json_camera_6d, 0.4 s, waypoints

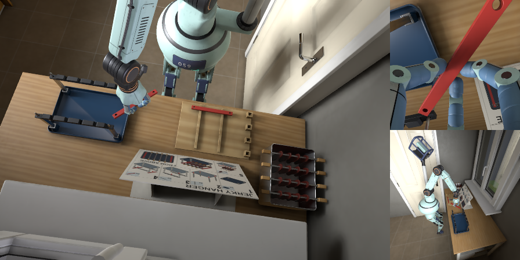R -216 -93 876, -9 30 95, 59 79 -19, 16, tips 0 -20 147, 12 8 145, -12 9 145. Base. Camera 993, 10 -30 -95
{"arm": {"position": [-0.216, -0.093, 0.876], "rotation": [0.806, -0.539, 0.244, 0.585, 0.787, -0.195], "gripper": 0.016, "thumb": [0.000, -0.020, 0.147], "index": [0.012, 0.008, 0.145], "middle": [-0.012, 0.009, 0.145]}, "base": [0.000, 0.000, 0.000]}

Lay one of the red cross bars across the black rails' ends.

{"arm": {"position": [-0.356, -0.115, 0.830], "rotation": [0.549, -0.780, 0.301, 0.830, 0.550, -0.090], "gripper": 0.002, "thumb": [0.000, -0.013, 0.144], "index": [0.009, 0.005, 0.143], "middle": [-0.009, 0.005, 0.143]}, "base": [0.000, 0.000, 0.000]}
